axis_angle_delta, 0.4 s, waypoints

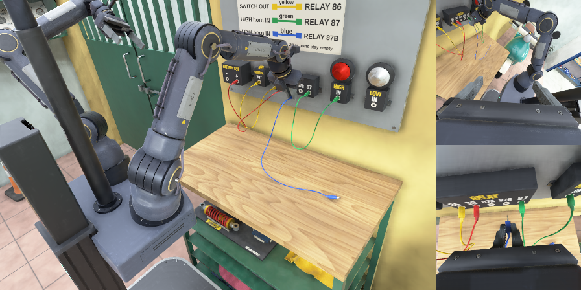R 661 -235 308, 48 0 -88, 0 -100 0, 11. L 297 175 566, 3 -82 -58, -85 -32 41, 110. Base. Camera -221 -779 783, 56 63 -54, 68 -72 -13

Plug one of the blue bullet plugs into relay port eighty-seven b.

right position: 1.3 0.0 -0.1; rotation: -0.37 -0.83 0.42 0.4; gripper: 0.0
left position: 0.0 0.0 0.0
base: 0.0 0.0 0.0
